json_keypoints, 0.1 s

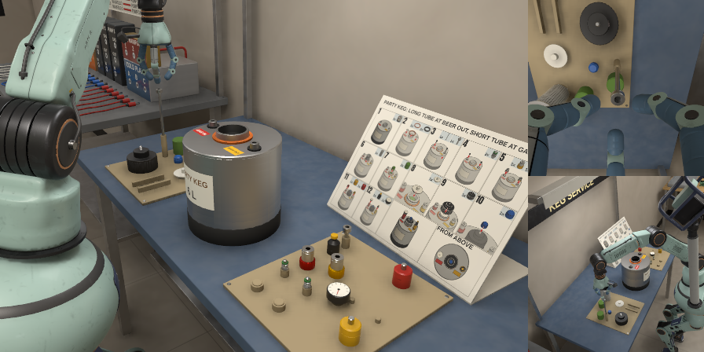R 381 464 248, 0 0 -100, 49 87 0, 37, tips 0 -26 147, 23 13 146, -23 13 146. Base. Camera -136 -755 556, 53 73 -43, 81 -59 1
{"arm": {"points": [381.5, 463.9, 368.1, 367.4, 439.0, 248.1, 395.3, 488.3, 248.0], "thumb": [0.0, -26.1, 146.7], "index": [22.9, 13.1, 146.4], "middle": [-23.2, 12.9, 146.4]}, "base": [0.0, 0.0, 0.000]}

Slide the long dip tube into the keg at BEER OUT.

{"arm": {"points": [381.9, 467.6, 358.1, 368.1, 443.4, 237.9, 396.2, 492.9, 238.2], "thumb": [0.0, -26.0, 146.7], "index": [22.9, 13.2, 146.3], "middle": [-23.3, 12.8, 146.3]}}
